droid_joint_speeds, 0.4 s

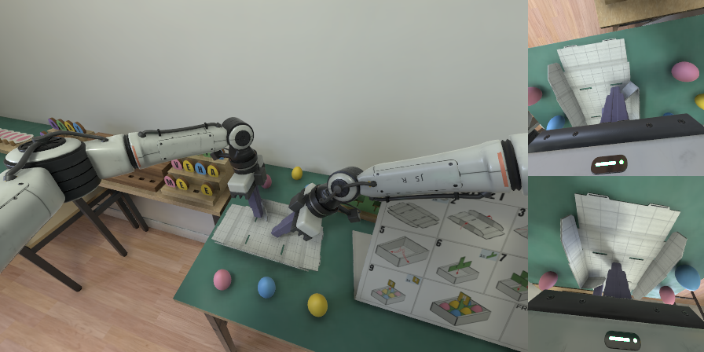R joints 104 15 -131 90 -53 26 147, 486 41 19, 8 51 -86, -99 13 -1, 0. L joints 82 28 -90 78 92 -78 -48, 531 106 35, -2 -17 -98, 99 -12 1, 0. Torso joints 326. Base. Camera 150 16 505, 75 14 -64, 19 -98 0

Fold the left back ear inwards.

[0.01, 0.00, 0.00, 0.01, 0.00, 0.00, 0.01, 1.00, -0.06, -0.08, 0.00, -0.02, -0.06, 0.04, 0.06, 1.00, 0.000, 0.000, 0.000, 0.000]
